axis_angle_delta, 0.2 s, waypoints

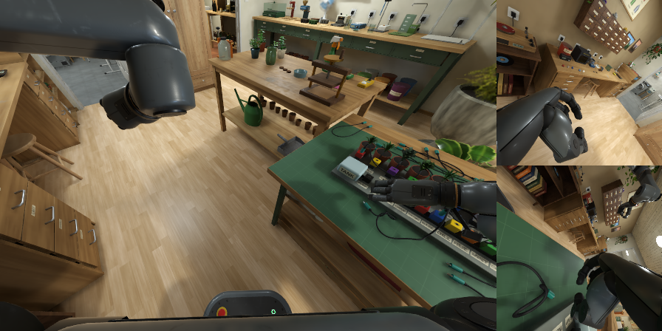R 409 -421 71, 57 9 -81, 9 98 18, 6, tips 17 31 107, 25 62 109, 6 44 75, -13 40 67. L 507 243 344, 90 19 -40, 31 -91 27, 5, tips 17 -31 108, 25 -61 109, 6 -44 75, -13 -40 66. Base. Head -1 47. Camera 129 -2 527, 68 -2 -74, -3 -100 0

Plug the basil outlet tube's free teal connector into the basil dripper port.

right position: -0.2 -0.5 -5.2; rotation: 0.02 0.63 -0.78 3.2; gripper: 0.5; thumb: 0.0 0.0 0.0; index: 0.0 0.0 0.0; middle: 0.0 0.0 0.0; ring: 0.0 0.0 0.0
left position: 0.1 -0.1 0.0; gripper: 0.4; thumb: 0.0 0.0 0.0; index: 0.1 0.0 0.0; middle: 0.0 0.0 0.0; ring: 0.0 0.0 -0.1
base: 0.0 0.0 0.0
